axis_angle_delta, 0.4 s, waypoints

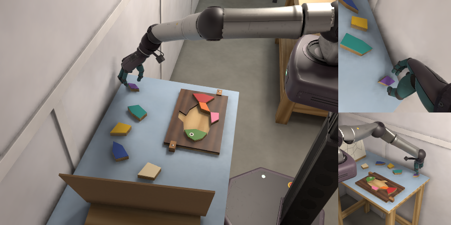R 741 8 47, 9 -8 -99, 67 74 0, 42, tips 15 18 124, 23 75 125, 7 75 125, -10 40 66, -21 39 60. Base. Camera 204 923 909, 26 -66 -71, -92 -38 1

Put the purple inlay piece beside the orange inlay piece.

position: 0.1 -0.3 -2.5; rotation: -0.06 0.17 0.98 0.5; gripper: 2.0; thumb: 0.0 1.2 0.0; index: 0.0 -1.2 0.0; middle: 0.0 -1.3 0.0; ring: -0.1 0.0 0.0; little: 0.1 0.0 0.0
base: 0.0 0.0 0.0
